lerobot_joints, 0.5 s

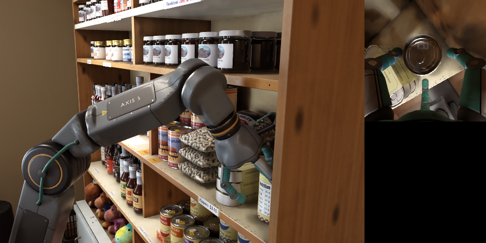R joints 38 12 55 -136 -96 -30, 512 -273 355, 57 -12 -81, -77 -41 -48, 98, tips 0 -59 146, 49 28 146, -48 28 146. Torso joints 288. Camera 58 -724 622, 49 85 -21, 87 -50 0
{"j1.pos": 38.1, "j2.pos": 12.1, "j3.pos": 55.2, "j4.pos": -135.8, "j5.pos": -96.0, "j6.pos": -29.5, "grip.pos": 69, "thumb_x.pos": 0.0, "thumb_y.pos": -59.3, "thumb_z.pos": 146.3, "index_x.pos": 49.2, "index_y.pos": 27.6, "index_z.pos": 146.4, "middle_x.pos": -47.6, "middle_y.pos": 27.7, "middle_z.pos": 146.5, "t1.pos": 288.2}

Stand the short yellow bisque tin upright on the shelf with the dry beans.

{"j1.pos": 41.4, "j2.pos": 4.0, "j3.pos": 67.1, "j4.pos": -135.0, "j5.pos": -81.6, "j6.pos": -40.1, "grip.pos": 68, "thumb_x.pos": 0.0, "thumb_y.pos": -56.4, "thumb_z.pos": 146.3, "index_x.pos": 48.5, "index_y.pos": 28.2, "index_z.pos": 146.4, "middle_x.pos": -48.2, "middle_y.pos": 28.1, "middle_z.pos": 146.4, "t1.pos": 288.2}
